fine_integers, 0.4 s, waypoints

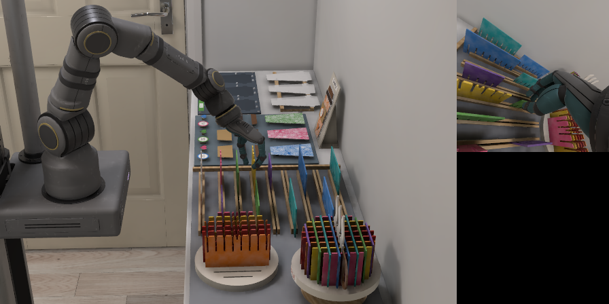R 486 38 933, 0 0 -100, 89 -45 0, 12, tips 12 27 105, 18 52 106, 4 51 106. Base. Camera 390 -1490 1811, 2 87 -49, 100 -3 0
48576,3802,93305,26745,16441,11,1220,1247,2687,10471,1797,5190,10572,360,5143,10559,0,0,0

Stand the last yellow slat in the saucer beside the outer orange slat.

49844,12102,91510,22215,22204,-2,1247,1244,2662,10475,1795,5197,10571,363,5160,10577,10,23,6
